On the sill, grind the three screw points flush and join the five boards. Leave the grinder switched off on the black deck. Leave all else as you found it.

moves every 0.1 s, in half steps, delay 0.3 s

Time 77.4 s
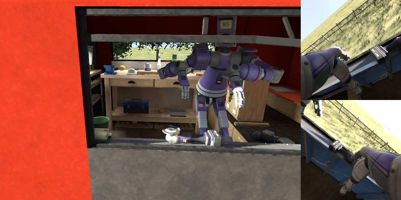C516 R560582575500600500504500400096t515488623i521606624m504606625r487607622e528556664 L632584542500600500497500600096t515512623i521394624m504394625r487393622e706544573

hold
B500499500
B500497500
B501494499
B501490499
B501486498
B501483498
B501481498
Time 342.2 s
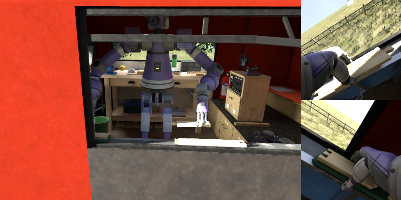C516 R408634527509598480497481402086t515496624i521597626m504597625r488598621e405539611 L573611524489599501508500600050t515486625i521421625m504422625r487422621e619544609

hold
R501496498512500498500t500504500i500498500m500497500r500497500
R503492499522498498500t500506500i500496500m500495500r500495500
R500490500524498499500m500495500r500495500
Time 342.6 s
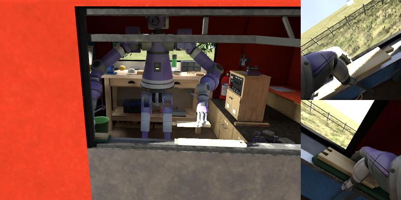C516 R408635526509598480497480402086t515496624i521597626m504597625r488598621e405539610 L573611524489599501508500600050t515486625i521421625m504422625r487422621e619544609

R503492503522500498500t500505500i500496500m500495500r500495500
R498492506520500499500t500505500i500496500m500495500r500494500
R497494503513500501500t500505500m500495500r500495500
R496498500t500505500i500502500m500495500r500495500 L500498500
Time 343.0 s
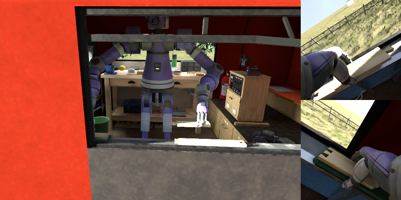C516 R408634526510599492497492400077t515501624i521593626m504594625r488593621e404532603 L573611524489599501508500600050t515486625i521421625m504422625r487422621e619544609

Rt500505500m500495500r500495500
R500500500t500505500m500495500r500499500
R501500498t500505500m500495500r500501500
Rt500504500i500501500m501500500 Lt503467492m500511497
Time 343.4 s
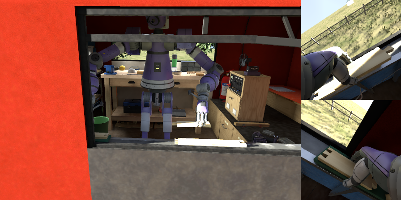C516 R407633527510599501497501400068t515507624i521591626m504589625r488588621e404526595 L573611524489599501508500600050t515486625i521421625m504422625r487422621e619544609

R501500498t500504500
Rt500504500m500502500
Ri500501500
Rt500503500
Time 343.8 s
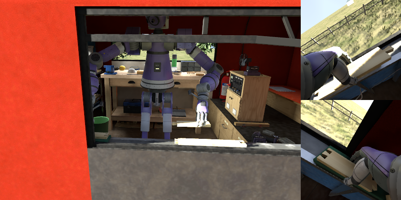C516 R408633527510599501497501400061t515513624i521593626m504584625r488587621e404526595 L573611524489599501508500600050t515486625i521421625m504422625r487422621e619544609

R499500497t500502500i500499500m500499500r500499500
Rt501511499i499493501m500496500r500498500
Rt502522496i499486501m500493500r500496500
Rt502529492i499483500m500490498r500495500
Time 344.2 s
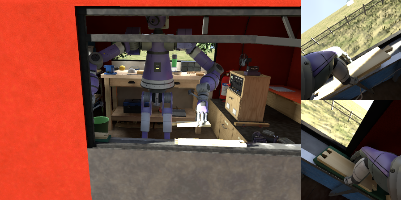C516 R408633527510599501497501400060t515516624i521595626m504586625r488587621e404525595 L573611524489599501508500600050t516487625i521421625m504422625r487423621e619544609

Rt501525493m500488498r500495500 Lt500467492
Rt501527492i500486499m501485498r500494500
hold
hold
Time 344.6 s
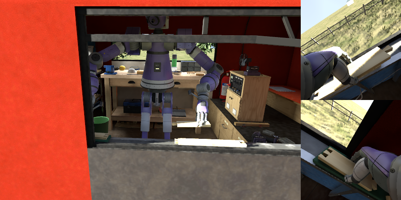C516 R407633526510599501497501400050t516521624i520587626m503586625r488585621e404525594 L573611524489599501508500600050t516487625i521421625m504422625r487423621e619544609

hold
R506470502 L504500500
R514442502 L511500500
R542448498501500498500 L517498500
R573474495 L524500499
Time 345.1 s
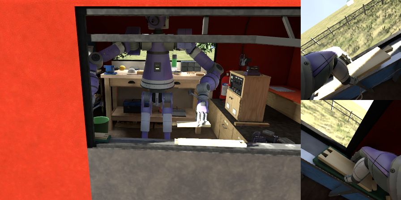C516 R408632527510599501497501400050t516520624i521586626m504585625r487584622e404525594 L573611524489599501508500600050t516487625i521421625m504422625r487423621e619544609

R594488491500500500500 L534500496
R610492490t499528491e517538507 L545500496
R629496491e526542493 L553500498
R631498490498500499500e535546484 L555500496
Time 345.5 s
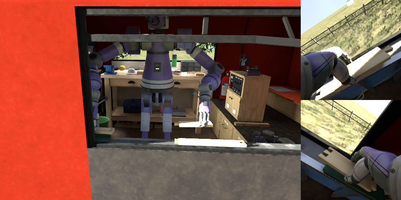C516 R419623526511599502497502400050t516520624i521586626m504585625r487584622e400526604 L577611524489599501508500600050t516487625i520421625m504422625r487423621e621542610

R629500490e543548479 L555498496
R633502491e552550473 L555500496
R630500492e560548470 L551500497
R632500493e567546469 L546500497
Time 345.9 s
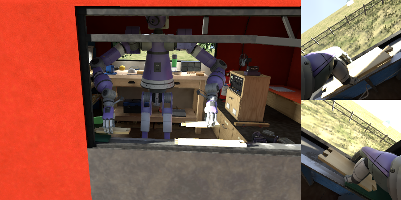C516 R445623524511599501497501400050t516520624i521586626m504585625r487584622e405535603 L588611523489599501508500600050t516487625i520421625m504422625r487423621e625537610

R635498492e575544463 L543498496t499467492m501510498r501504500
R630500492e581540464 L535500499
R633500491e590538465 L530500499
R629500491497500501500e593532466 L524498499
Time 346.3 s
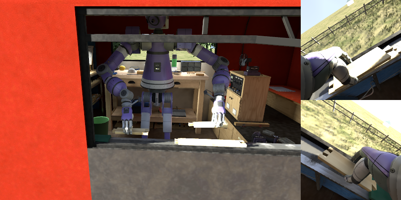C516 R474623522511599501497501400050t516520624i521586626m504585625r487584622e417545597 L599611522489599501508500600050t516487625i520421625m504422625r487423621e628531610

R614514494e593526473 L518500499
R571542496t499528492r501495499e572522488 L512500498
R529554499 L506500500
R506536502
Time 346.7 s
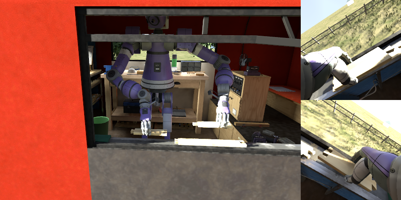C516 R502623521510599500497501400050t516520624i521586626m504585625r487584622e436553590 L605611522489599501508500600050t514486624i521421625m504421625r488422622e630528609

hold
hold
R500500500 L500500500499500502500t502468492
hold
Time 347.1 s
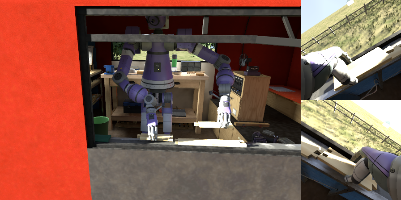C516 R508631520510599500497500400050t515520624i521586626m504585625r488584621e447557588 L606611522489599501508500600050t514486624i521421625m504421625r488422622e630528609

hold
hold
hold
hold
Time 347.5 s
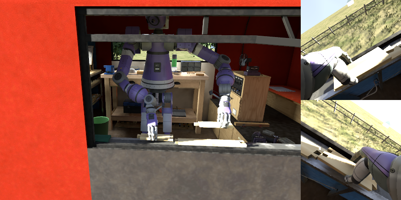C516 R508631520510599500497500400050t515520624i521586626m504585625r488584621e447557589 L606611522489599501508500600050t515487624i521422625m504422625r488422622e630527609

R506500500
R515502500500498500500
R526504500
R530506499500496500500
R528506500
R520504499497498501500
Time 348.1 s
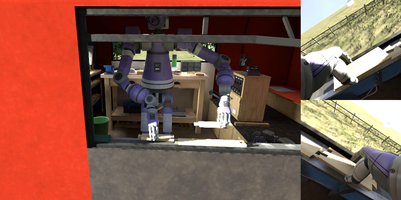C516 R510632520510599500498500400050t515520624i521586626m504585625r488584621e449557588 L606611522489599501508500600050t515487624i521422625m504422625r488422622e630527609

R513504499
R506504500
R503506499 Lt503467492i500519497r500505499
R501508498
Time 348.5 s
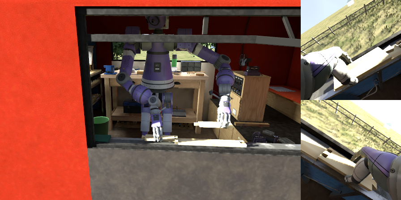C516 R516633520510600500500500400050t515520624i521586626m504585625r488584621e454558588 L606611522489599501508500600050t515487624i521422625m504422625r488422622e630527609

R500508500
R500508500
R500510500
R500510500
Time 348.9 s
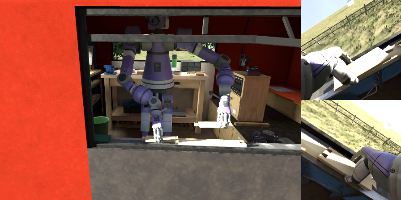C516 R516634520510600499500499400050t515520624i521586626m504585625r488584621e455558588 L606611522489599501508500600050t516487624i521421625m504422625r488422621e630527609

R499510502
R499508502
R500506500
hold
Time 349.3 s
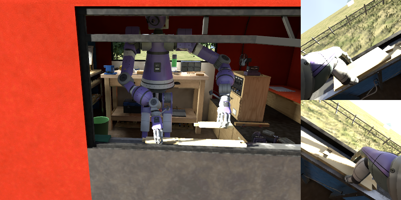C516 R516637520510600499500499400050t515520624i521586626m504585625r488584621e457558588 L606611522489599501508500600050t516487624i521421626m504422625r488422621e630527609

R500504500
hold
hold
R500500500
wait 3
R500500500
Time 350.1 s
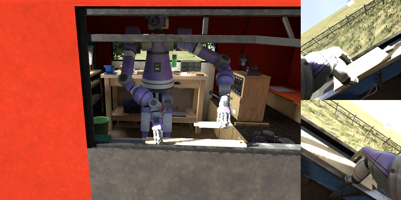C516 R516637520510600500500500400050t515520624i521586626m504585625r488584621e457559588 L606611522489599501508500600050t516487624i521421626m504422625r488422621e630528609

hold
Lt500467492
hold
Rt500520495i500492500m500491498r500496500
Rt500506499i500498500m500497500r500499500
Rt500499500i500501500m500501500r500501500
Rt500499500i500501500m500501500r500502500
Rt500499500i500502500m500502500r500502500
Rt500498500i500502500m500502500r500503500
Rt500492500i500507500m500506500r500506500
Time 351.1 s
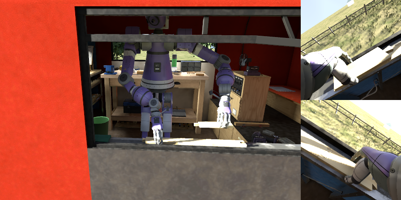C516 R516637520510600499500499400053t515519624i521587626m504586626r488585621e457559588 L606611522489599501508500600050t515487624i521422626m504422625r487422621e630527609

Rt500487500i500507500m500505500r500504500
Rt500490500i500504499m500502500r500501500
Ri500500499m500498500r500498500
R500494500i500498499m500496500
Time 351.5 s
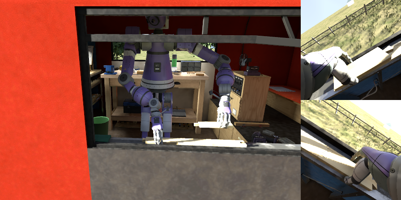C516 R516637520510600499500499400059t515515624i521590626m504589626r488589621e457559588 L606611522489599501508500600050t515487624i521422626m504422625r487422621e630527609

R500474500i500497500m500497500
R493452501i500497500
R465440507501500503500i500496500
R438442516502502505500
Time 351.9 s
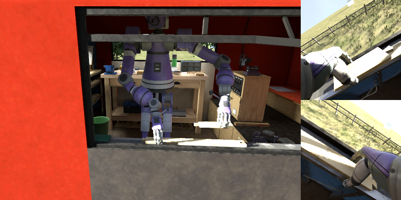C516 R516637520510600499500499400071t515506624i521593625m504590626r488589621e457559588 L606611522489599501508500600050t515487624i521422626m504422625r487422621e630527609

R414452521502504505500e412480514
R397460525501504507500e405474522
R392466528501504507500e407470527
R399470526501504507500e417470529
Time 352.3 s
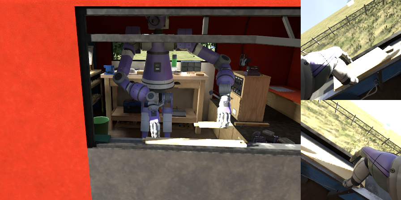C516 R509625522508600500499500400068t515505624i521589625m504588626r488589621e446557589 L606611522488599500508500600050t515487624i521422626m504422625r487422621e630527609

R409474522501504507500
R428478518502502505500
R452484513
R471490508501502503500
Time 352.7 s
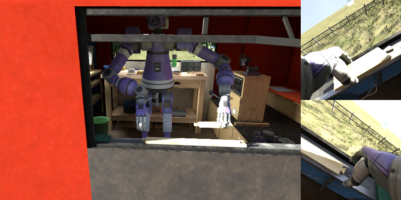C516 R487617527503600500496500400068t515505624i521589625m504588626r488589621e426551595 L606611522488599501508500600050t515487624i521422626m504422625r487422621e630527609

R487496501
hold
hold
hold
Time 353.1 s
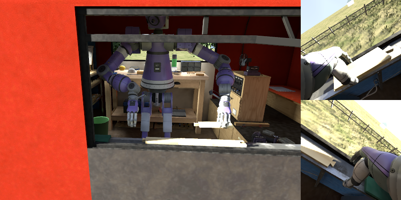C516 R476614530501600500495500400068t515505624i521589625m504588626r488589621e417547599 L606611522488599500508500600050t515487624i521422626m504422625r487422621e630527609

hold
B500497500
B500491500
B500485500
B500480500
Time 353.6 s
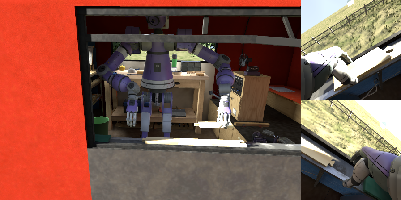C516 R475613530500600500494500400068t515505624i521589625m504588626r488589621e417547599 L606611522488599501508500600050t515487624i521422626m504422625r487422621e630527609

R497500501 B500475500
B500471500
B500468500
B500465500
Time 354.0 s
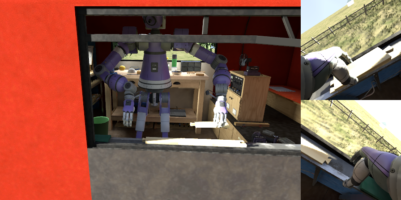C516 R468613530500600500494500400068t515505624i521589625m504588626r488589621e412547599 L599611523488599501508500600050t515487624i521422626m504422625r487422621e625527610

B500464500
B500464500
L500500500 B501465500
B501467500
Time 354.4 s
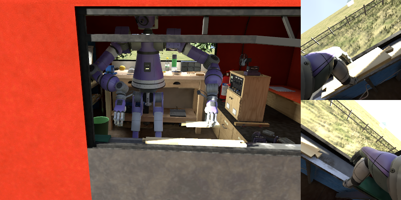C516 R454613531500600500494500400068t515505624i521589625m504588626r488589621e398547600 L585611524488599501508500600050t515487624i521422626m504422625r487422621e611527611

B500469500
B500473500
B500477500
B500482500
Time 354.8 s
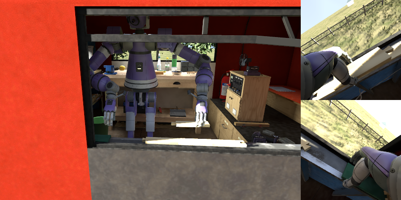C516 R439614532500600500494500400068t515505624i521589625m504588626r488589621e383547601 L570611524489599501508500600050t515487624i521422626m504422625r487422621e596528611

B500487500
B500493500
hold
hold
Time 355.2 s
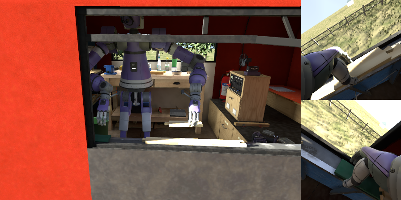C516 R430614533500600500494500400068t515505624i521589625m504588626r488589621e373547602 L560611525489599501508500600050t515487624i521422626m504422625r487422621e586528612

R474502500
R440506499501500498500
R403510500500500496500
R380514499500500496500
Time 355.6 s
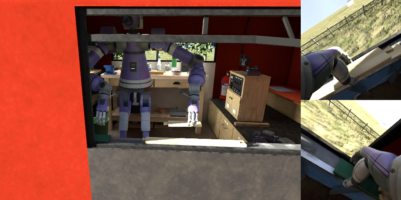C516 R429613533500600500494500400068t515505624i521589625m504588626r488589621e371547602 L560611525488599501508500600050t515487624i521422626m504422625r487422621e584528612

R369514499500500496500e443446533
R372512498498498495500
R368512496498500495500
R367516498500500496500
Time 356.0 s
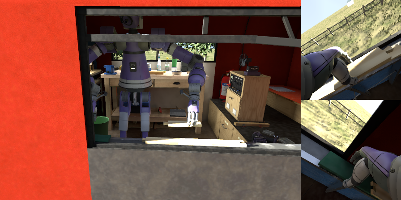C516 R407616533502600501494501400068t515505624i521589625m504588626r488589621e361540608 L559611525488599500508500600050t515487624i521422626m504422625r487422621e584528612

R367514498500500496500
R377512500500500496500
R414508500
R449504499
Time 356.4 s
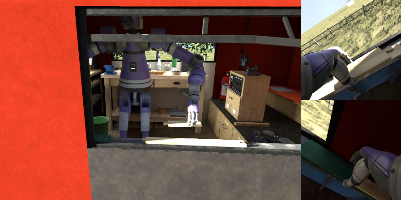C516 R378619532506600500495500400068t515505624i521589625m504588626r488589621e353530613 L559611525488599501508500600050t515487624i521422626m504422625r487422621e584528612

R470502499501500498500
R473502498
R475504498
R476504501e500482478
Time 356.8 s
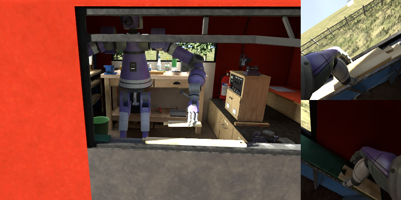C516 R362621532508600500495500400068t515505624i521589625m504588626r488589621e350524612 L559611525489599501508500600050t515487624i521422626m504422625r487422621e584528612

R476504501501498498500e502474468
R471502497500500500500e502480473
R467502495499502502500e503506499
R466506499e504532523
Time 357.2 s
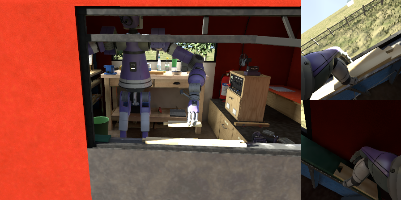C516 R356621532509600500495500400068t515505624i521589625m504588626r488589621e350521608 L559611525489599501508500600050t515487624i521422626m504422625r487422621e584528612

R458512502499500497500e510550530
R450520501
R449520499499498497500
R467514502
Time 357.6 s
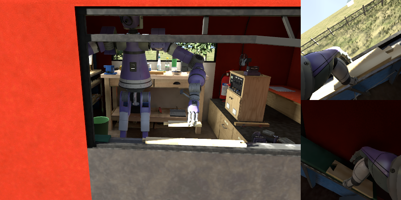C516 R349622531509600500495500400068t515505624i521589625m504588626r488589621e351522608 L559611525489599500508500600050t515487624i521422626m504422625r487422621e584527612

R488506502
hold
hold
hold
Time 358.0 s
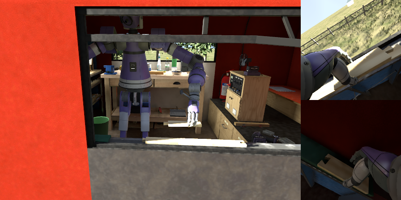C516 R341626531511599500496500400068t515505624i521589625m504588626r488589621e355532610 L559611525489599501508500600050t515487624i521422626m504422625r487422621e584528612

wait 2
R500506500
R500514500502502501500
R500526500
R499530497502502501500
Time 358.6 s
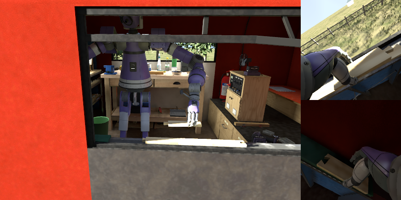C516 R341626531510599499496500400068t515505624i521589625m504588626r488589621e355532610 L559611525489599501508500600050t515487624i521422626m504422625r487422621e584528612

R500526500503502499500
R498514499
R500508500
hold
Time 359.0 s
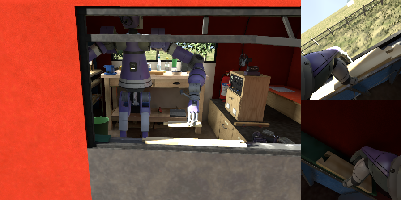C516 R341631531510599501494501400068t515505624i521589625m504588626r488589621e359536607 L559611525489599501508500600050t515487624i521422626m504422625r487422621e584528612

Lt502467492i499519496m501511497r500504500
hold
Rt500503500i500497500m500497500r500497500
Rt500506500i500494500m500495500r500495500
Rr500495500
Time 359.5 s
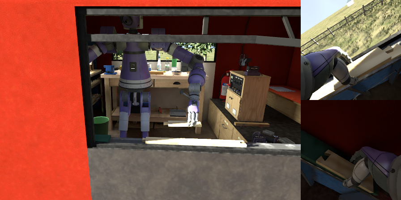C516 R341632531511599501494502400068t515505624i521589625m504588625r488589621e361538606 L559611525489599501508500600050t515487624i521422626m504422625r487422621e584528612

Rt500505500i500495500m500495500r500495500
Rt500504500i500495500m500495500r500495500
Rt500504500i500495500m500495500r500495500
Rt500499500i500499500m500495500r500495500
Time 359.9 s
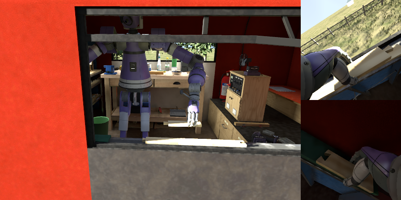C516 R341633531510599501494502400059t515510624i521584625m504585625r488585621e361538606 L559611525489599501508500600050t516487624i521422625m505422625r487422622e584528612

Rm500498500r500495500
Rt501512499i500494499m500497499r500499500
Rt501525496i500487498m500494498r500497500
Rt502534493i500483497m500491498r500495499
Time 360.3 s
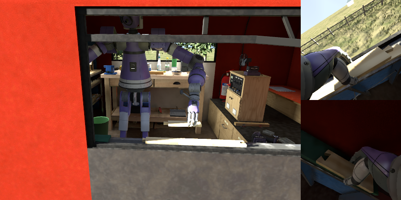C516 R341633531510599501494502400054t515511624i521580625m504580626r488579621e361538606 L559611525489599501508500600050t516487624i521422625m505422625r487422622e584528612

Rt502532493
Rt502533493i500481497m501489498
hold
hold
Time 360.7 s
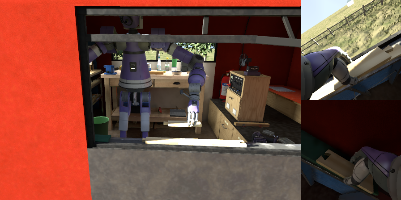C516 R341633531511599501494502400050t516513624i521579625m504579625r488578621e361538606 L559611525489599501508500600050t516487624i521422625m505422625r487422622e584528612

R517478496t501533492m500490498
R536460495
R539468499
R539488499
R536498497500500500500
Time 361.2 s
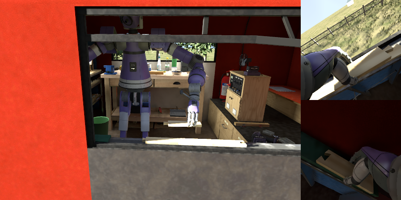C516 R343630530510599501494502400050t516513624i521578625m504578625r487578621e359536607 L559611525489599501508500600050t516487624i521422625m505422625r487422622e584528612

R534498496
R536498497
R538500498501500498500e500484485
R539500499e500504504
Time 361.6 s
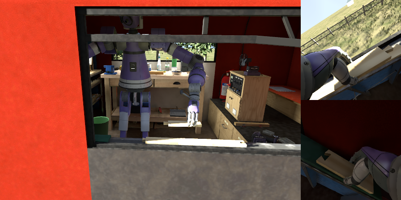C516 R351627530510600501494502400050t516513624i521578625m504578625r487578621e354529607 L559611525489599501508500600050t516487624i521422625m505422625r487422622e584528612

R551500497e502524522 Lt500467492r501505499
R560500496500500500500
R565498494
R575498491
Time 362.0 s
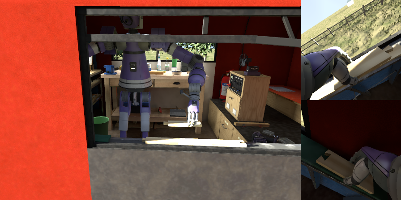C516 R360627530511599501494502400050t516513624i521578625m504578625r487578621e354526605 L559611525489599501508500600050t516487624i521422625m505422625r487422622e584527612

R599500490
R617500489497498501500
R621500488
R623500489
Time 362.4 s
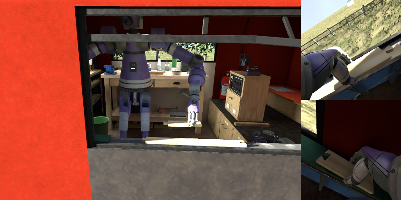C516 R375627528511599501494502400050t516513624i521578625m504578625r487578621e355533610 L559611525489599500508500600050t516487624i521422625m505422625r488423621e584527612

R623500489
R623500489
R625500490
R625500490498498499500
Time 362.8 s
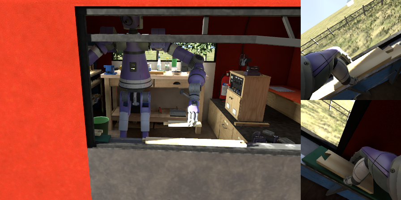C516 R402627526510599500495501400050t516513624i521578625m504578625r487578621e364543609 L559611525489599501508500600050t516487624i521422625m505422625r488423621e584528612

R623500489e572534471
R625500490e578530467
R621498488e584528469
R613506492t500533492e586524474
